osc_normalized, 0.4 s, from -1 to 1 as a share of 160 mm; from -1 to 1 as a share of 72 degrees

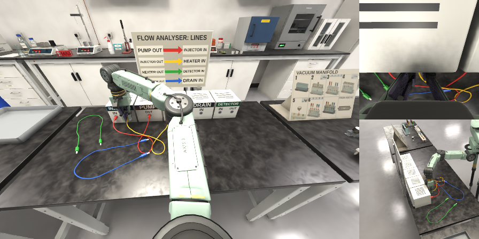R 687 434 851, -1 0 -100, 30 -95 0, 12. Base. Head 14 39. Camera 239 20 1272, 75 18 -63, 24 -97 0

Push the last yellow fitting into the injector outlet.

[0.057, 0.017, 0.001, 0.000, -0.002, 0.001, 1.00, 0.000, 0.000, 0.000, 0.000, 0.000]
